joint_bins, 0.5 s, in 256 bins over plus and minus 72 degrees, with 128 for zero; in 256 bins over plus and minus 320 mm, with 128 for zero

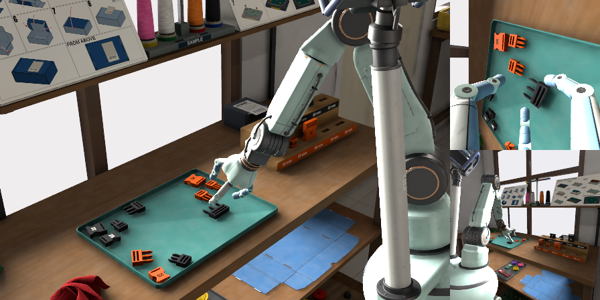R joints -27 12 134 -121 21 -26, 427 164 64, 61 4 -79, -78 22 -59, 74, tips 0 -45 147, 39 22 147, -39 23 147. Torso joints 162. Base. Camera -492 1137 879, 61 -65 -46, -73 -68 -1

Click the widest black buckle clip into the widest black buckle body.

122 134 126 131 134 108 134 128 128 128 128 128 128 128 128 128 128 128 128 128
